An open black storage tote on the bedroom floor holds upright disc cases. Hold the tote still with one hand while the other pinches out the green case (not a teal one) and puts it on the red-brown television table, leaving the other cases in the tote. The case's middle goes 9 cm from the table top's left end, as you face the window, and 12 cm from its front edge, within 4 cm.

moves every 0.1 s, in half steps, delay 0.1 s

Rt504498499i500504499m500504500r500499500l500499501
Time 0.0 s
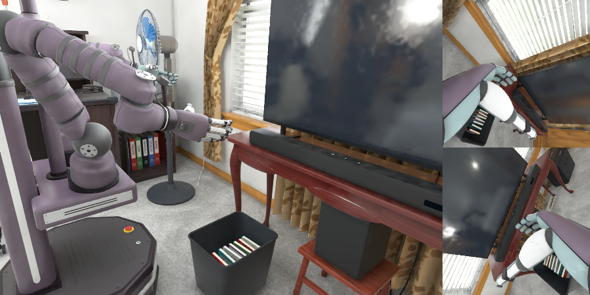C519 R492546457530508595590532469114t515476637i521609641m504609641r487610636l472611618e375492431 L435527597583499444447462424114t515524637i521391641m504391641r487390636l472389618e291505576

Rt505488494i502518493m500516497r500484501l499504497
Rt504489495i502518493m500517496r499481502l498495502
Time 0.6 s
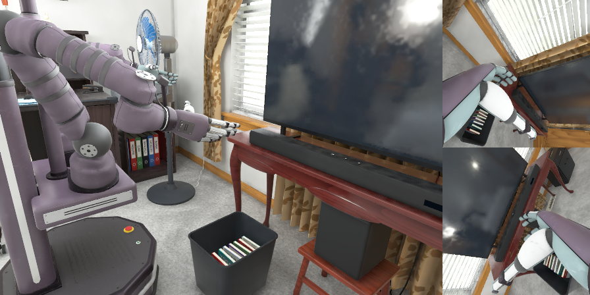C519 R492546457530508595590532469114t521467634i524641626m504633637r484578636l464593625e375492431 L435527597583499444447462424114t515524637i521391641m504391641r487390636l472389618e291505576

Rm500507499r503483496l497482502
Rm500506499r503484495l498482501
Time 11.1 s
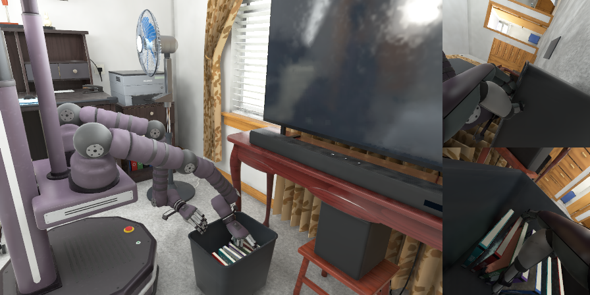C519 R529728533508599491575488434114t520465632i525645624m504646634r492530561l478531556e466606511 L480705537570567476475555580001t515469639i520452640m504453641r488451637l473454621e424590566

Rt499511505m500494503
Rt496506503m500494503
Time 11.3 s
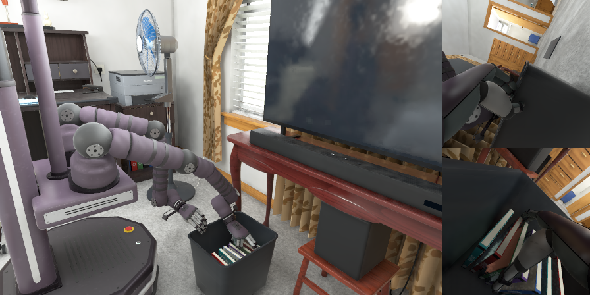C519 R529728533508599491575488434114t521472636i525645624m504642636r492530561l478531556e466606511 L480705537570567476475555580001t515469639i520452640m504453641r488451637l473454621e424590566

Rt495511504m499494503
Rt494513504m499494503
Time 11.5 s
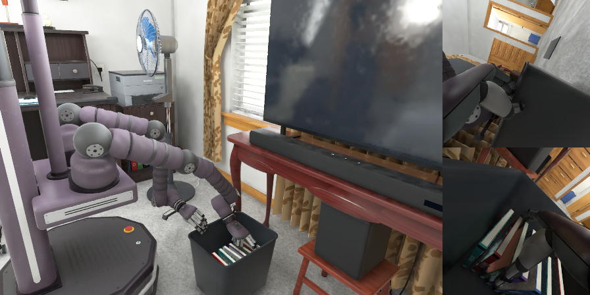C519 R529728533508599491575488434114t517476638i525645624m503638638r492530561l478531556e466606511 L480705537570567476475555580001t515469639i520452640m504453641r488451637l473454621e424590566

Rt496513504m499494503
Rt498513504
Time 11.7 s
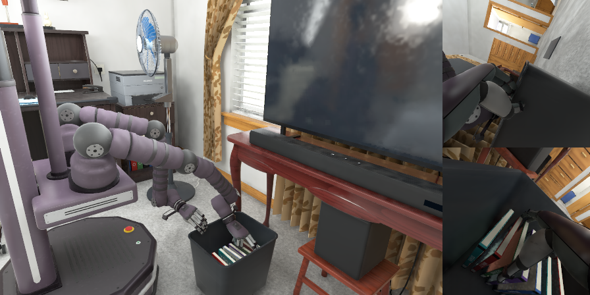C519 R529728533508599491575488434114t515482640i525645624m503638638r492530561l478531556e466606511 L480705537570567476475555580001t515469639i520452640m504453641r488451637l473454621e424590566

Rt500513503
hold
